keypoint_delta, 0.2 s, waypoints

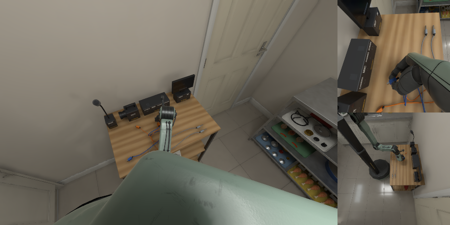R -75 741 502, -69 66 31, 73 65 23, 0, tips 10 49 145, 27 66 150, 8 54 76, -14 52 67. Base. Head -71 53. Camera 1694, 0 80 60, 100 0 0

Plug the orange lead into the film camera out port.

R528494501542529523548519525t512524490i499475487m500500500r500500500 B500500500
